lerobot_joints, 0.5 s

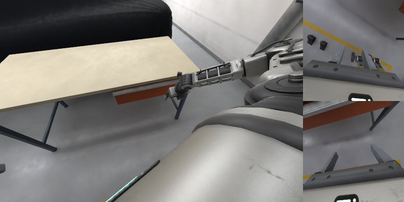R joints 51 80 -91 109 42 -46 73, 383 -417 186, 36 -13 -92, -34 -94 0, 99. L joints 113 79 -113 137 80 -78 55, 349 277 394, 26 -2 -97, -7 -100 0, 50. Torso joints 447. Base. Head -36 52. Camera 101 -44 703, 51 -36 -78, -58 -81 0
{"right_j1.pos": 51.4, "right_j2.pos": 79.9, "right_j3.pos": -91.0, "right_j4.pos": 108.9, "right_j5.pos": 41.9, "right_j6.pos": -45.9, "right_j7.pos": 72.5, "right_grip.pos": 90, "left_j1.pos": 112.7, "left_j2.pos": 78.9, "left_j3.pos": -112.9, "left_j4.pos": 137.0, "left_j5.pos": 80.1, "left_j6.pos": -77.6, "left_j7.pos": 54.9, "left_grip.pos": 46, "t1.pos": 446.8, "forward.pos": 0.0, "left.pos": 0.0, "turn_left.pos": 0.0, "pan.pos": -35.5, "tilt.pos": 51.6}

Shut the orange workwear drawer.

{"right_j1.pos": 52.2, "right_j2.pos": 96.7, "right_j3.pos": -88.6, "right_j4.pos": 124.5, "right_j5.pos": 51.2, "right_j6.pos": -48.6, "right_j7.pos": 65.1, "right_grip.pos": 100, "left_j1.pos": 112.7, "left_j2.pos": 78.9, "left_j3.pos": -112.9, "left_j4.pos": 137.0, "left_j5.pos": 80.1, "left_j6.pos": -77.6, "left_j7.pos": 55.0, "left_grip.pos": 46, "t1.pos": 446.7, "forward.pos": 0.2, "left.pos": -0.1, "turn_left.pos": 0.0, "pan.pos": -35.5, "tilt.pos": 51.6}
